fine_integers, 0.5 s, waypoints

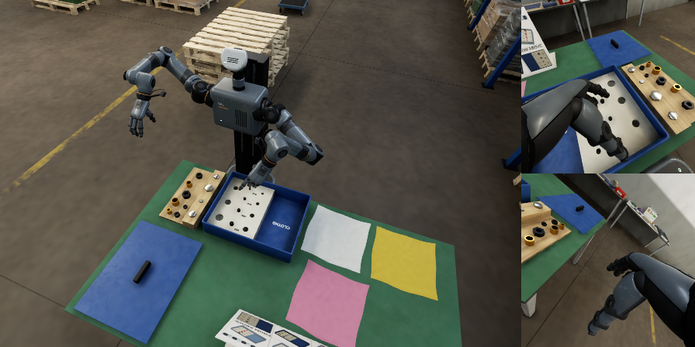R 429 -331 1059, 0 0 -100, 100 0 0, 96, tips 17 -13 122, 29 106 123, 6 107 125, -18 107 121. L 497 259 1016, -23 -44 -87, -97 6 23, 71, tips 17 13 122, 29 -105 123, 6 -44 75, -13 -40 67. Base. Camera 1229 587 1985, -61 -23 -76, -38 92 3
42905,-33086,105947,22202,22202,-20,9600,1685,-1271,12193,2906,10597,12349,560,10700,12461,-1797,10679,12108,49660,25889,101636,18559,-18749,2062,7097,1684,1294,12185,2897,-10499,12349,560,-4409,7496,-1312,-4042,6662,0,0,0

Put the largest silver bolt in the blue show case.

42891,-33093,105965,22206,22215,-7,9600,1682,-1267,12195,2905,10594,12351,560,10697,12462,-1797,10676,12109,50422,5224,101054,21271,-16759,-1371,7083,1686,1270,12194,2906,-10503,12347,560,-4408,7485,-1293,-4044,6651,-8,0,2
